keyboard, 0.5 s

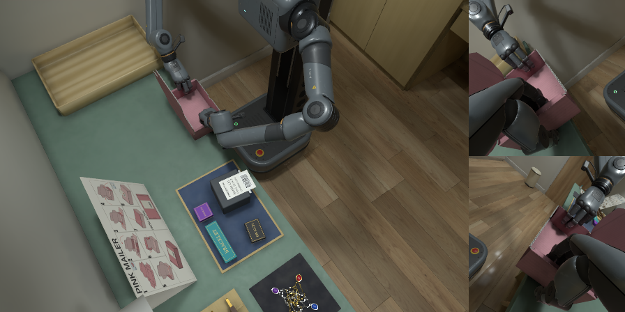R -228 1240 956, 0 100 -1, 55 -1 -84, 28, tips 16 26 123, 26 70 125, 6 70 125, -13 40 66. L -99 1239 752, -2 100 0, 54 1 -84, 26, tips 17 -26 123, 25 -68 124, 6 -68 124, -13 -41 67. Base. Camera 2063, -1 90 45, 100 1 0

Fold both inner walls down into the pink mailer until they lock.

R> a3 w3 x14 index -1 -2 -1 middle 0 -3 -1 L> d1 r5 s5 x12 index 0 1 1 middle 0 1 0
